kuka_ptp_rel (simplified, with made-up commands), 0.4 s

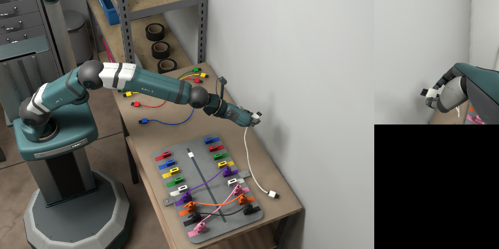R joints -60 44 62 14 64, 434 726 285, -19 76 -62, 97 25 0, 11, tips 16 28 124, 15 63 125, 6 45 63. Torso joints 563. Base. Camera 1272 121 1434, -60 25 -76, 38 92 0

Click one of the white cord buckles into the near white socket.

PTP_REL {A1 1.84, A2 -2.03, A3 -11.31, A4 13.99, A5 -0.63}
GRIP(0.0)
